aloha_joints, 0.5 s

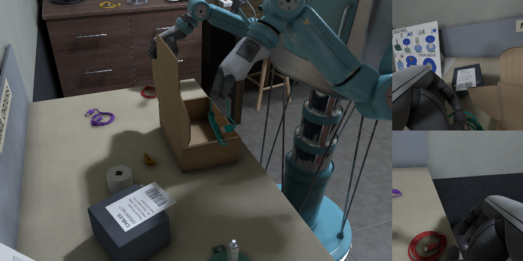R joints -11 5 30 126 14 -72 46, 374 -403 85, 38 34 -86, 54 -84 -9, 10, tips 17 29 106, 17 65 108, 6 43 75. L joints 41 12 -40 114 4 -104 79, 508 73 220, 19 -33 -92, -87 -50 0, 0, tips 18 -38 106, 19 -51 108, 6 -45 63. Torso joints 381. Base. Camera 913 575 577, -47 -67 -57, -82 57 1
[0.712, 0.209, -0.705, 1.997, 0.069, -1.807, 1.382, 0.00, 0.018, -0.038, 0.106, 0.019, -0.051, 0.108, 0.006, -0.045, 0.063, -0.199, 0.081, 0.519, 2.206, 0.246, -1.262, 0.810, 0.11, 0.017, 0.029, 0.106, 0.017, 0.065, 0.108, 0.006, 0.043, 0.075, 0.381, 0.000, 0.000, 0.000]

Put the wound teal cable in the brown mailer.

[0.910, 0.053, -1.034, 1.871, 0.095, -1.921, 1.689, 0.00, 0.018, -0.043, 0.103, 0.020, -0.045, 0.104, 0.006, -0.045, 0.063, -0.199, 0.082, 0.521, 2.209, 0.248, -1.266, 0.810, 0.11, 0.018, 0.028, 0.106, 0.017, 0.064, 0.107, 0.006, 0.043, 0.075, 0.380, 0.000, 0.000, 0.000]
